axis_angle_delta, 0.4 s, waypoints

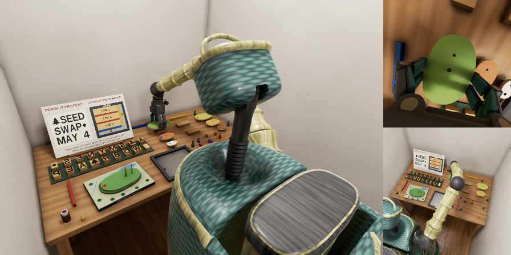R 874 -237 67, -1 1 -100, -100 2 1, 93. Base. Camera -219 348 740, 69 -54 -49, -59 -80 5

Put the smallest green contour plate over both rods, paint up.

position: -10.3 11.9 3.6; rotation: -0.13 -0.10 0.99 2.0; gripper: 8.0
base: 0.0 0.0 0.0
